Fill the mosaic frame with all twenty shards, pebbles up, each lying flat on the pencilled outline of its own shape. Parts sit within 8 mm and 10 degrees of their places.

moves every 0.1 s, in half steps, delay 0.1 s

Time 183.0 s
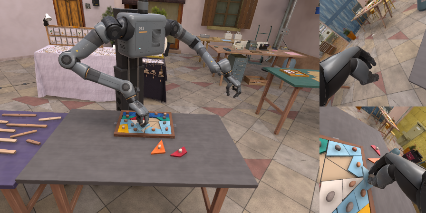C529 R489647464500600500589500454008t516534623i525559625m506559625r487542557e382572490 L637631539500600500415500553027t517475623i525432625m506431625r487460567e574560630

R559500550502428500500e543472401
R559500550502430500500e553474404
R557502549502432500500e562480411
R548510540500442500500e563486427
R538520529500454500500e559496445
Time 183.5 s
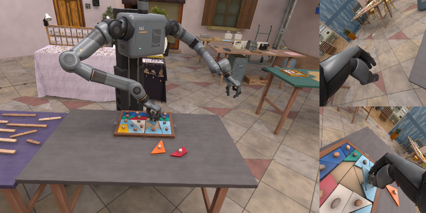C529 R503648478500600500599500514008t516534623i525559625m506559625r487542557e396567468 L637631539500600500415500553027t517475623i525432625m506431625r487460567e574560630

R522526515502474500500
R509524505502490500500
R502516500
hold
hold
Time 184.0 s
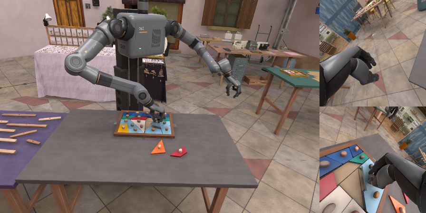C529 R506653480500600500597500525008t516534623i525559625m506559625r487542557e402568465 L637631539500600500415500553027t517475623i525432625m506431625r487460567e574560630

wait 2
R499504504500498498500
R497510508
R497518506
R498520502
R501520496
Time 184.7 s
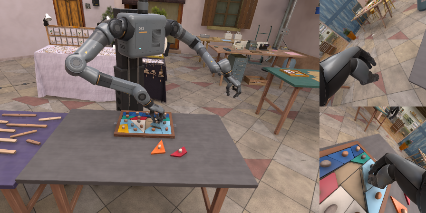C529 R506656481500600500597500526008t516534623i525559625m506559625r487542557e402570466 L637631539500600500415500553027t517475623i525432625m506431625r487460567e574560630

R503516495
R503510495
R502504498
R502502498
hold
